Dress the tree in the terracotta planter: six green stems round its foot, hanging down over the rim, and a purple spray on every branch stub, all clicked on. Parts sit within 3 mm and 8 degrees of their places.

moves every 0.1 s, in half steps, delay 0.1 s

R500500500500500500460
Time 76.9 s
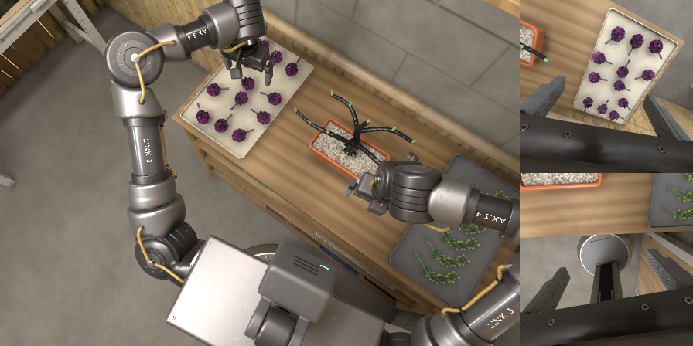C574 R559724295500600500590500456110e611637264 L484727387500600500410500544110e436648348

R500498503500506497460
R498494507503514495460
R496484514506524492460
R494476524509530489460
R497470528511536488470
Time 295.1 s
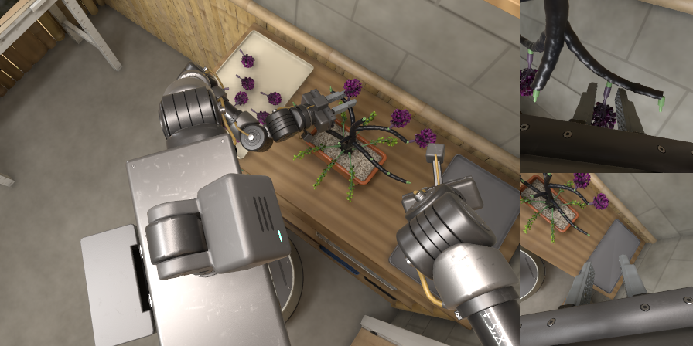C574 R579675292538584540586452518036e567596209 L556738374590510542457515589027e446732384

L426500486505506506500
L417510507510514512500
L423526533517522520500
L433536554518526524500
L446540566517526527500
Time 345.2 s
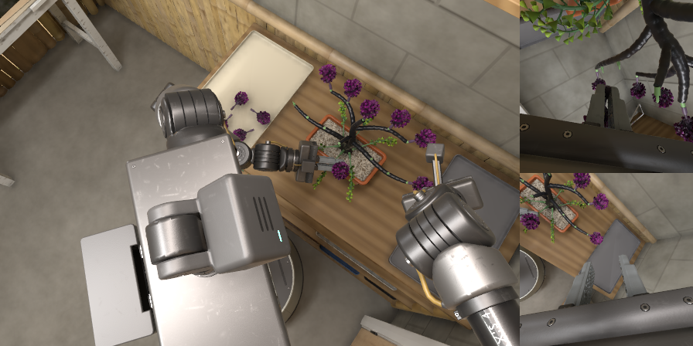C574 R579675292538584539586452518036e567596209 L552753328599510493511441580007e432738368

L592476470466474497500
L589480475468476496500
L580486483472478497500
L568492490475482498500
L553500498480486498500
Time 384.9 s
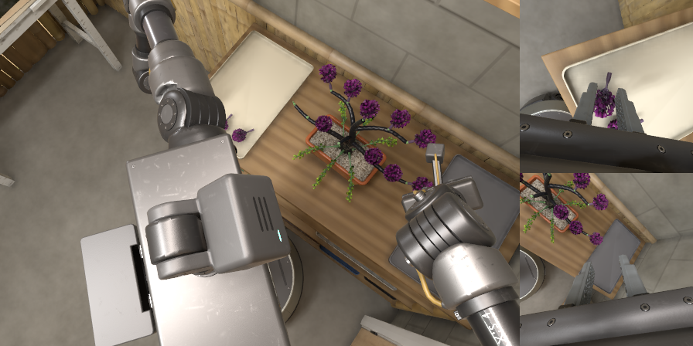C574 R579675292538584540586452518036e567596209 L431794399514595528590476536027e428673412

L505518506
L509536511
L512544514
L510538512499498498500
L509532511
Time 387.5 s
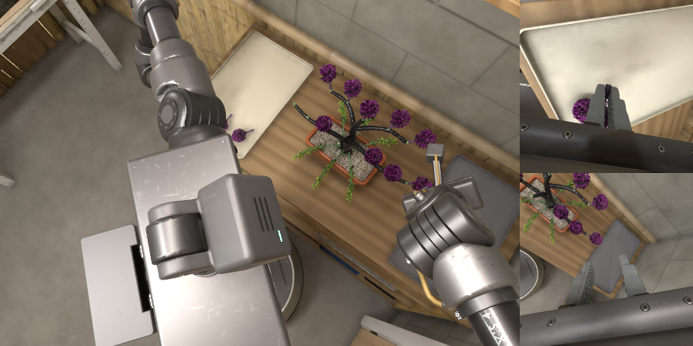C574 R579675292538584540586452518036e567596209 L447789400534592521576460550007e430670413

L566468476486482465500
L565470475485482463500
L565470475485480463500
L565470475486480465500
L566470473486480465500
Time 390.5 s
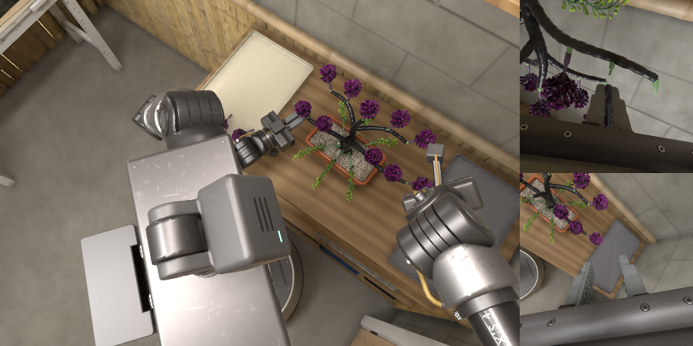C574 R579675292538584540586452518036e567596209 L526752370583495555445503583007e419736360

L500500500500500500500
L500500500
L500502500
L500506500
L500510500
L501512502
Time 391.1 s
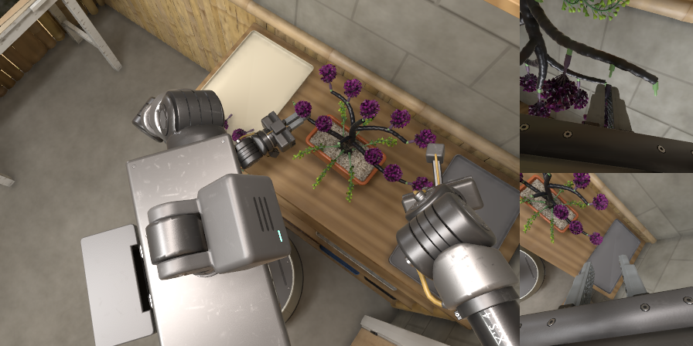C574 R579675292538584540586452518036e567596209 L527753370583495556444503583007e419736359

L501512502
L503512500
L503512500
L503512500
L504512502
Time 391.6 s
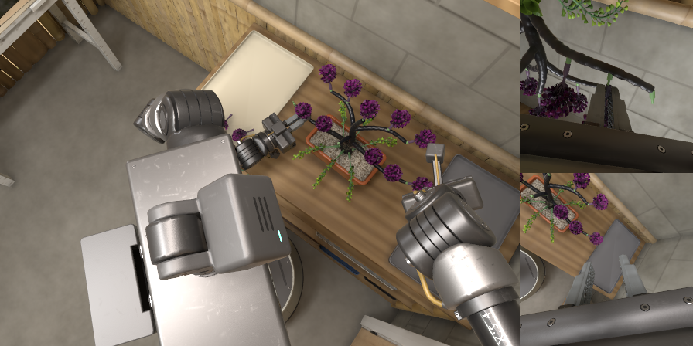C574 R579675292538584540586452518036e567596209 L527755371583494556445503583007e419737358

L503514503
L503512503
L503516503
L504522505
L505526503
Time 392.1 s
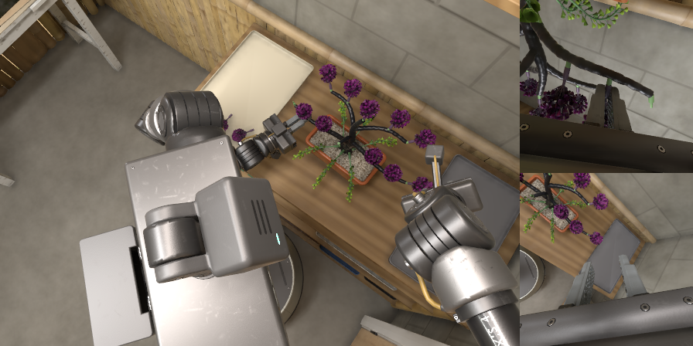C574 R578675291538583540586452518036e567596209 L528756371583492556444504583007e420738358

L503502503498500501500
L500502503497500505500
hold
hold
hold
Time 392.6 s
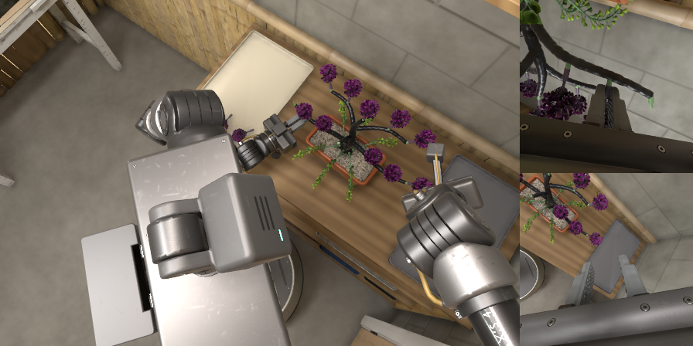C574 R579675292538584539586452518036e567596209 L528757371583493556444504583007e420738357

hold
L499500498
L499498498
L499496498
hold
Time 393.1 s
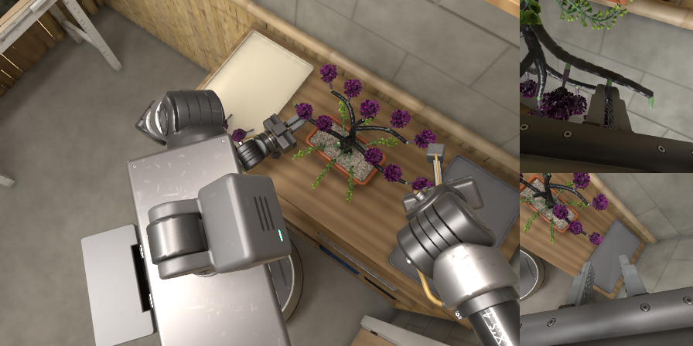C574 R579675292538584540586452518036e567596209 L528757371583494556444503583007e420738357

hold
L499498498
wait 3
L499498498500500500520
hold
hold
L499500498
hold
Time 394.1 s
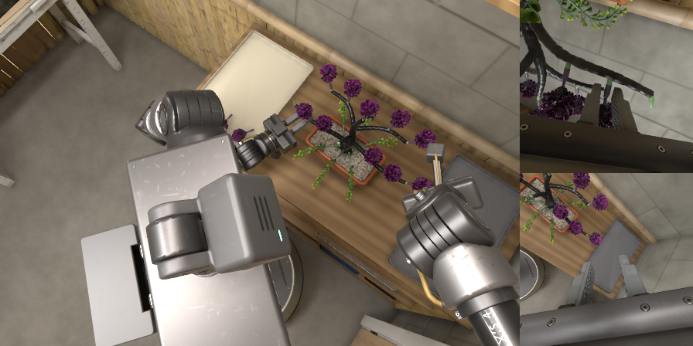C574 R579675292538584540586452518036e567596209 L528757371582494556444504583016e420738357

hold
L499500498
L477500485
L450500469501502502500
L433504467507508505500
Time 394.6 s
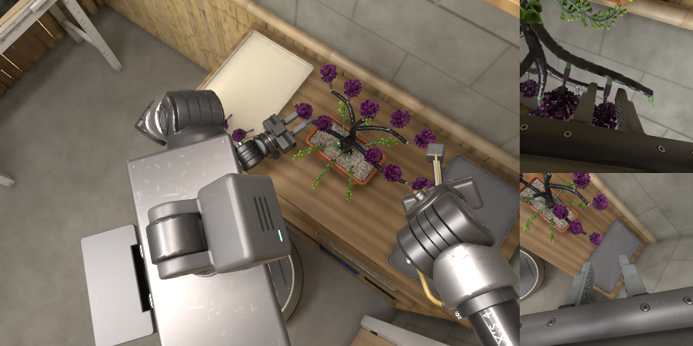C574 R579675292538584540586452518036e567596209 L527757370583494556444503583026e419738357

L435508484516516510500
L447512502523524512500
L460514515526528515500
L471516519527530517500
L476516518527528517500
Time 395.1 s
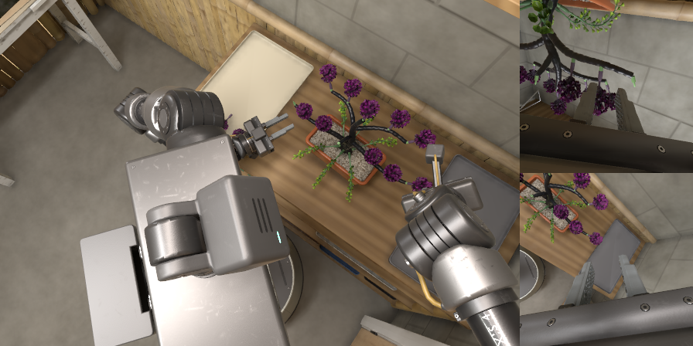C574 R578675292538584540586452518036e567596209 L513759367590495543456488589026e409727365

L474516516528528515500
L473516515528528515500
L474516516528530518500
L476518515528530518500
L476520515527530517500
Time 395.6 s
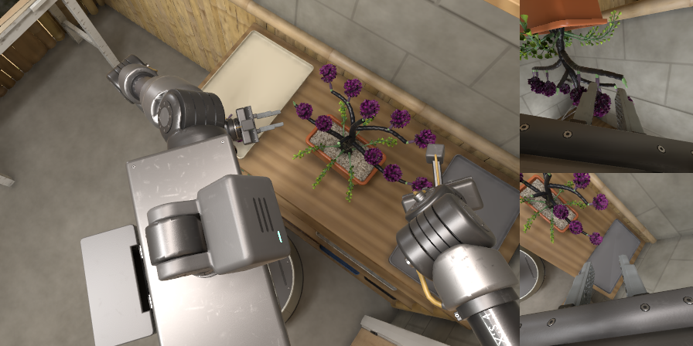C574 R578675292538584540586452518036e567596209 L507763371598500520482463591026e408714381

L475522513527528517500
L475520511527528517500
L475520511528528518500
L475520511527528517500
L473520512527528517500
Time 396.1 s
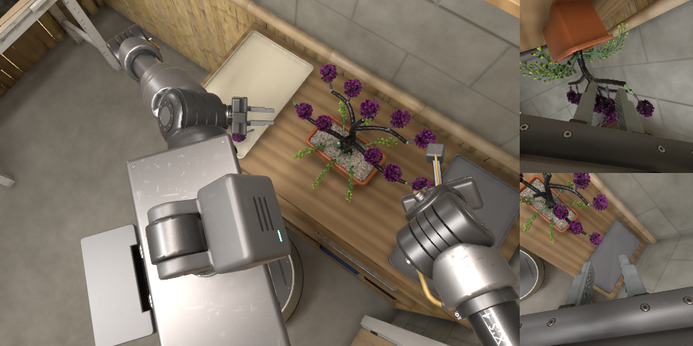C574 R579675292538584540586452518036e567596209 L501768374599513497509442581026e412702393

L473520512527528517500
L472522510527530519500
L474522509527530519500
L472522510528530518500
L472520510527528517500
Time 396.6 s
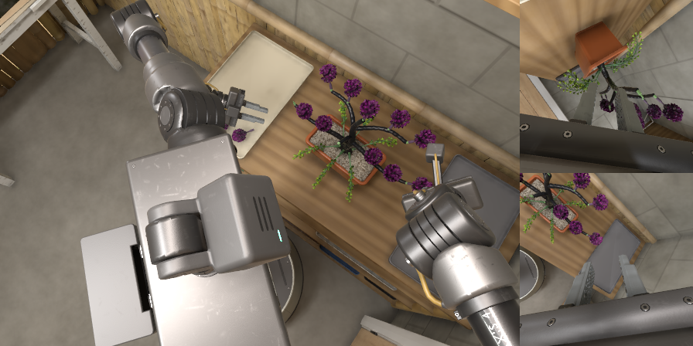C574 R578675292538584540586452518036e567596209 L494773377593530479536430561026e419690403

L471520512527528517500
L469520510525528518500
L468522511527528519500
L469520513528528518500
L469520513528530518500
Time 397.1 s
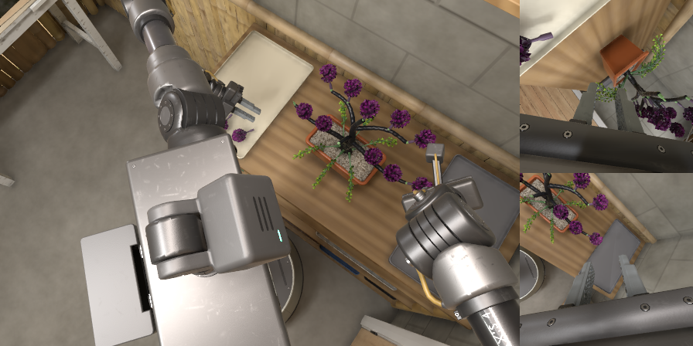C574 R578675292538584540586452518036e567596209 L487778380581548467558426533026e426680409

L466520513528530518500
L465520514527528519500
L463520515525528518500
L463518515525528518500
L464518517528530518500
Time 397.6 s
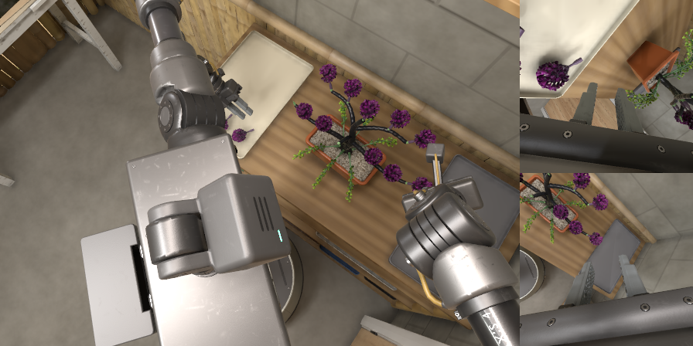C574 R579675292538584540586452518036e567596209 L479783383564567462573432501026e433672414

L464516517528530518500
L463518518528528518500
L461516519525528518500
L460516521525528518500
L460516523527528519500
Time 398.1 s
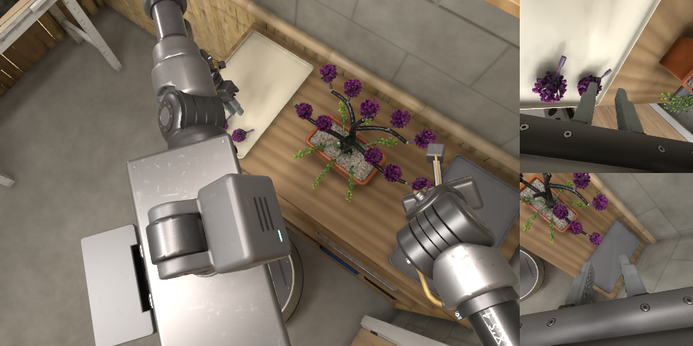C574 R579675292538584540586452518036e567596209 L470787387544583467578446469026e438665416

L461518522527528517500
L464518522526526515500
L469522518522522513500
L476524515517518511500
L485520510511512509500
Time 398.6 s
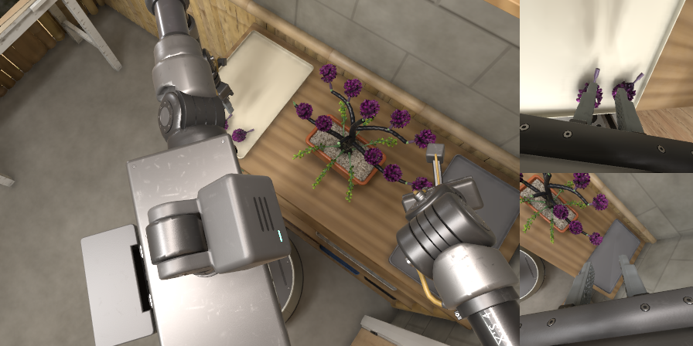C574 R579675292538584540586452518036e567596209 L461791393526594478574466443026e440663416

hold
hold
hold
hold
L505518493502500499500
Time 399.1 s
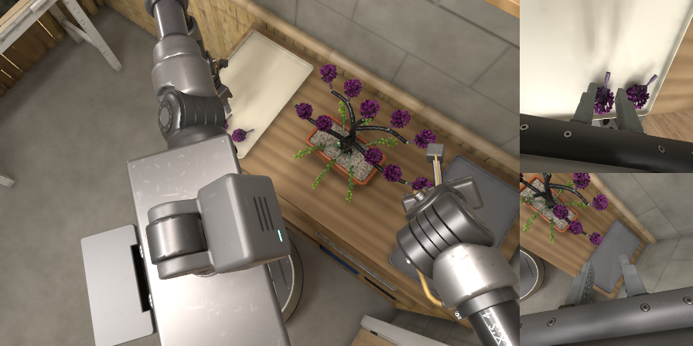C574 R579675292538584540586452518036e567596209 L459794394521596481573472437026e439665416

L509538489
L511546488
L509540492
L508532494
L505526493
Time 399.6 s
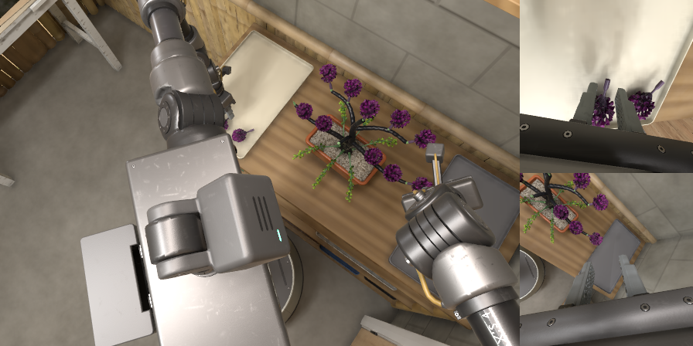C574 R578675292538584540586452518036e567596209 L461802392521596481572472437026e434673414

L506520495
L505516496
L503510497
hold
L500500500
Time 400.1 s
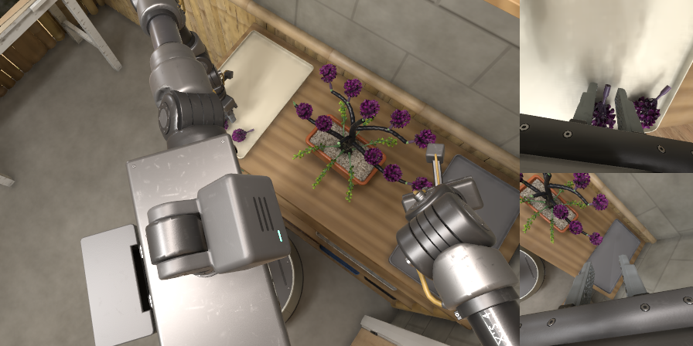C574 R578675292538584540586452518036e567596209 L462806391521596481572472437026e431679412

L500500500500500500473
hold
hold
hold
hold
hold
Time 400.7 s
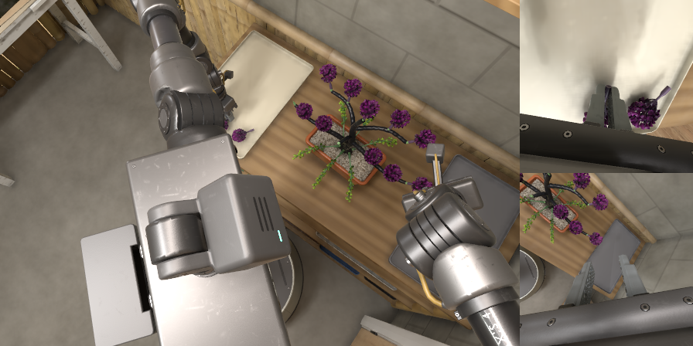C574 R579675292538584540586452518036e567596209 L462806391521596481572472437007e431679412

L499496498
L499474498
L502452499497498500500
L506446498487494497500
L512454495476488494500
L518466493468482490500
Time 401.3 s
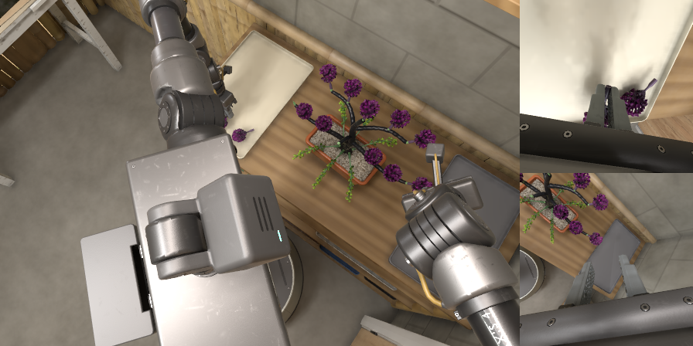C574 R579675292538584540586452518036e567596209 L463798391523595478574468440007e435672414

L518472493463480490500
L519476492463480490500
L521476490463482490500
L525478489464480488500
L525476489464480488500
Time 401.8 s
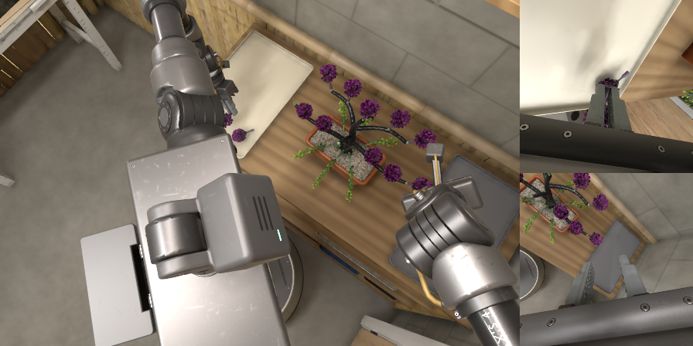C574 R578675292538584540586452518036e567596209 L468792389536582456578448465007e436669415

L525476489465480490500
L525474489464480491500
L527476488464480491500
L528474490463478490500
L529474491464478488500
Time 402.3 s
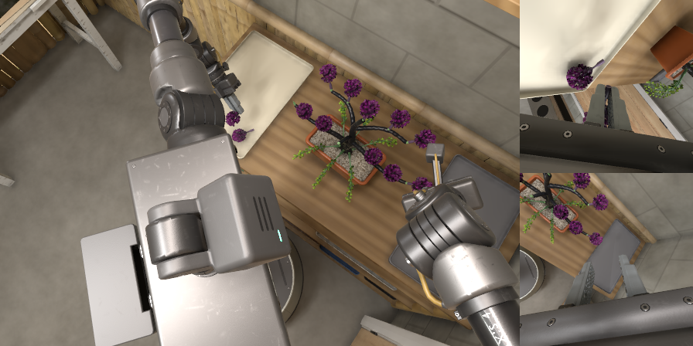C574 R579675292538584540586452518036e567596209 L473787387549566442577436493007e433674413

L529472491465478490500
L528472490465480490500
L529470488464480491500
L531470490464478491500
L532470491465478490500
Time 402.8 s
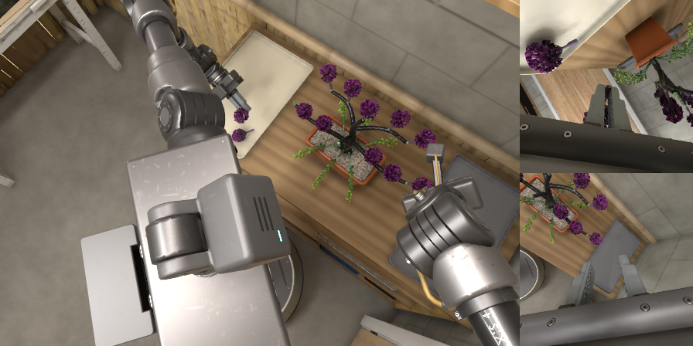C574 R579675292538584540586452518036e567596209 L481779384565540436569433528007e427683409

L530470493464478488500
L532468494464480488500
L532468494464480491500
L532468494464480491500
L533466493464478491500
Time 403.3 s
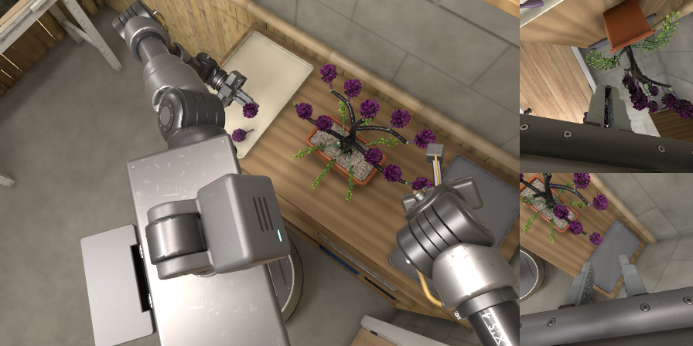C574 R578675292538584540586452518036e567596209 L488772383578516440556441558007e419693402

L533466496463478490500
L533466496464478491500
L531468497464480491500
L531468497465480490500
L533468499463480490500
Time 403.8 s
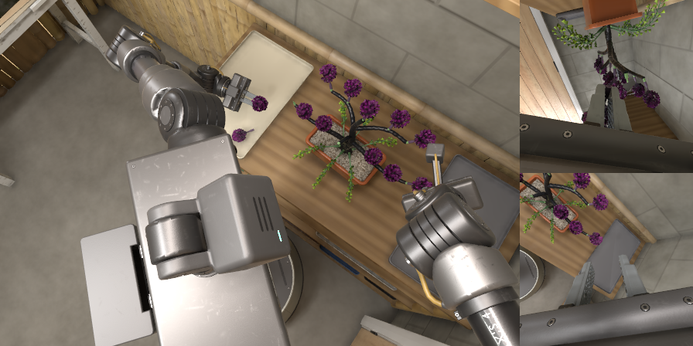C574 R578675292538584540586452518036e567596209 L496764382588494453540459582007e411703392

L534468500463480490500
L534468500464480491500
L534470500464480491500
L534470500464480491500
L533472501463480490500
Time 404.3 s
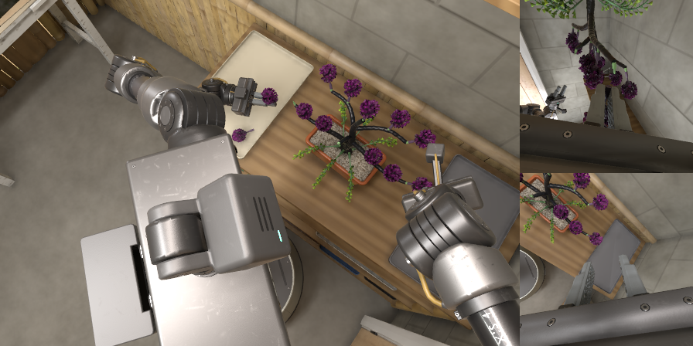C574 R579675292538584540586452518036e567596209 L504757382593475473523484596007e406713379

L531472503464480491500
L531476503465482490500
L529480504468484493500
L527486504474486493500
L523490502476488494500e506524469
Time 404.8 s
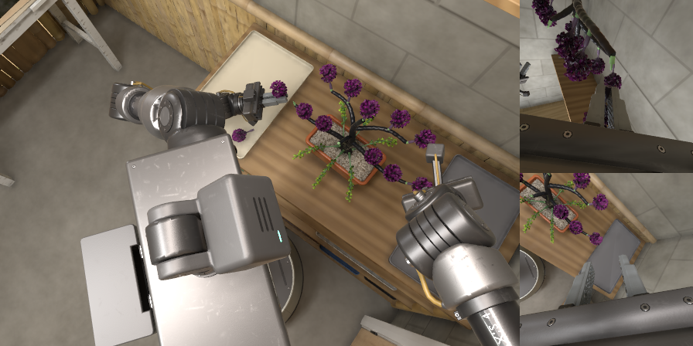C574 R579675292538584540586452518036e567596209 L512751383593464496508511599007e405723366

L518496500482490494500
L516502500486492496500
L510504499492496499500
hold
hold
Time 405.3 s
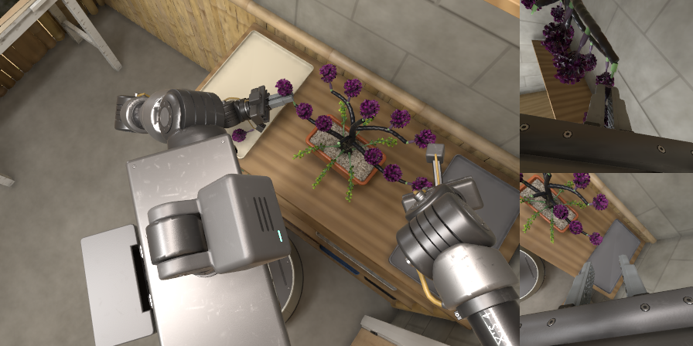C574 R579675292538584540586452518036e567596209 L516750383592461507502523597007e407728360

L500500500
hold
L502502499
L504506499
L504510499
L504512499
L505512496
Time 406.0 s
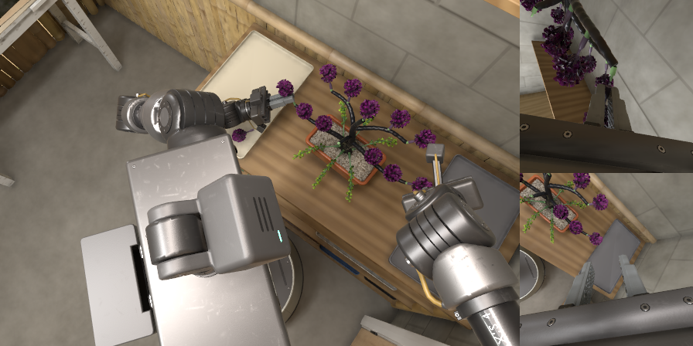C574 R579675292538584540586452518036e567596209 L516751383592461507503523597007e407729360

L506510498
L506510498
L506512498
L505512496
L505512496
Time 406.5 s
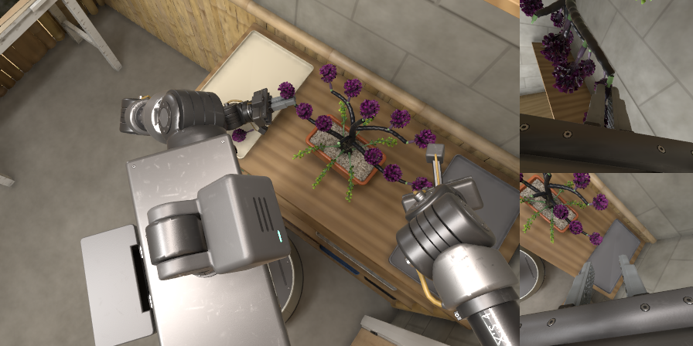C574 R579675292538584540586452518036e567596209 L518754382592461507503523597006e409731359

L505514496
L506518495498500501500
L508522494
L503502500500500503500
hold
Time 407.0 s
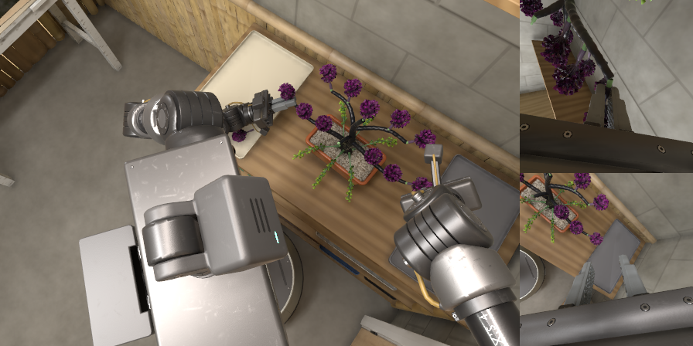C574 R578675292538583540586452518036e567596209 L518755382591458508502523597006e411733357

hold
hold
hold
hold
L499500498500502503500
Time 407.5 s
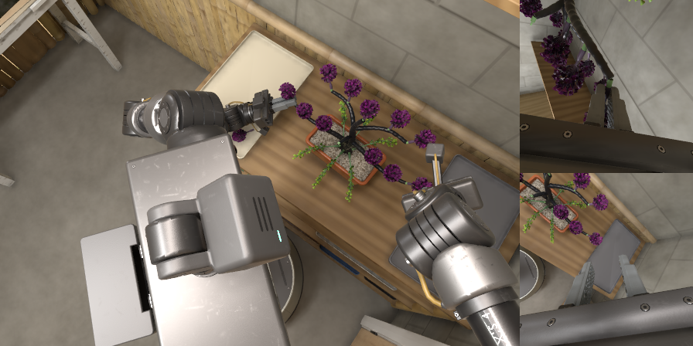C574 R578675292538584540586452518036e567596209 L518755382591460508502523597006e410732358

L497498500
hold
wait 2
L499500498500500500500
hold
hold
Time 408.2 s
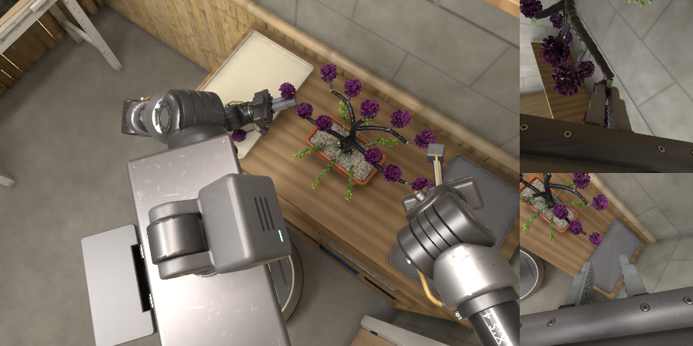C574 R579675292538584540586452518036e567596209 L518755382592461507502524597006e410731358

hold
L500500500
hold
hold
hold
L500500500500500500520
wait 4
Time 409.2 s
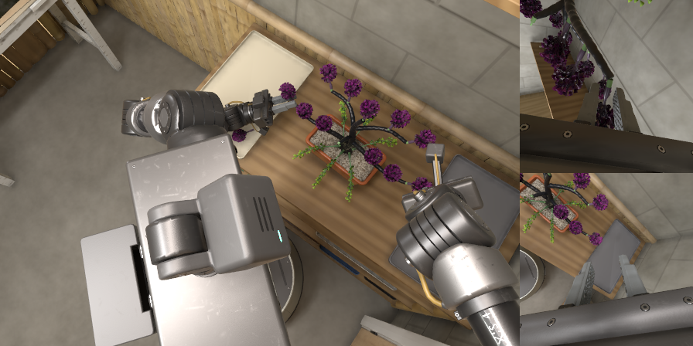C574 R579675292538584540586452518036e567596209 L518755382592461508502524597026e410732358

R500500500 L479506497
L449518495
L439522480508502501500
L454516460522502505500
L479508444534502506500
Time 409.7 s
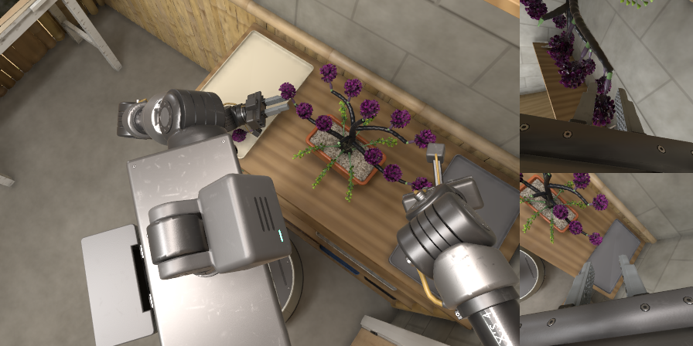C574 R579675292538584540586452518036e567596209 L511757381592461507502522597026e407730356

L497504440539502506500
L505502441540504508500
L505502444542508509500
L502504449542510509500
L500506453540510508500
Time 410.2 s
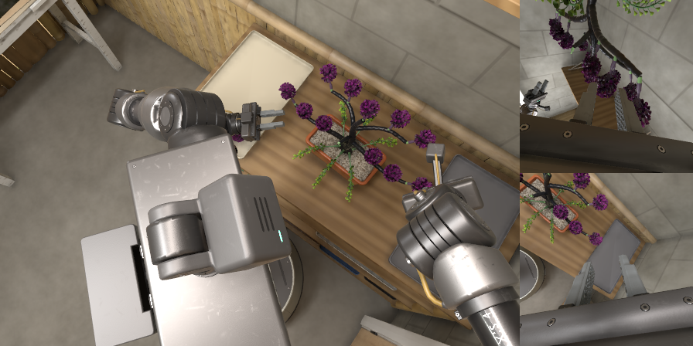C574 R579675292538584540586452518036e567596209 L509759369594466495504495600026e404724363

L499506459540512508500
L499506462540514508500
L497508466540516508500
L494510468539516506500
L492512475538516508500
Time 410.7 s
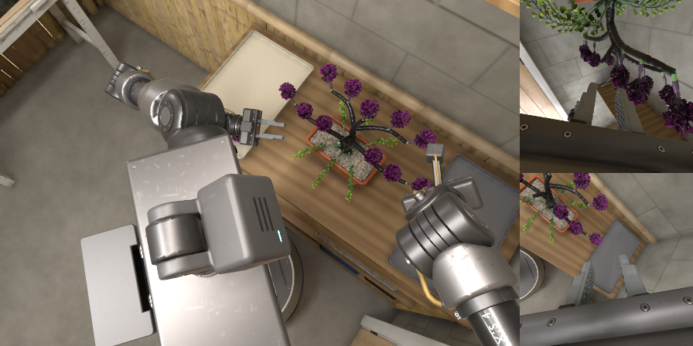C574 R579675292538584540586452518036e567596209 L509760358594479474516460590026e406716376

L491512476539516509500
L489514481539518509500
L487516485538520508500
R500500500 L485516489536520509500
L484516493536520509500
